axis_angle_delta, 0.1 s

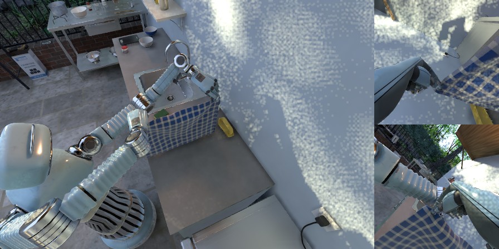R 239 360 1255, -5 31 -95, -67 69 26, 0, tips 18 78 126, 19 90 126, 7 72 70, -10 65 58, -22 63 51. L 513 634 1256, 36 27 -89, -83 52 -17, 0, tips 17 -78 127, 18 -93 127, 7 -73 68, -10 -65 58, -22 -63 51. Camera 647 8 1885, -25 54 -80, 92 38 -3

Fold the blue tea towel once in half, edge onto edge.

right position: 1.6 -1.3 -1.3; thumb: 0.1 2.1 -1.0; index: 0.5 -2.2 -1.0; middle: 0.0 -0.1 -0.2; ring: 0.0 0.0 0.0; little: 0.0 0.0 -0.1
left position: 1.6 -1.2 -1.4; rotation: 0.53 0.84 0.05 0.5; thumb: 0.1 -1.3 -0.4; index: 0.2 1.1 -0.3; middle: 0.1 0.2 -0.1; ring: 0.0 0.0 0.0; little: 0.1 0.0 -0.1
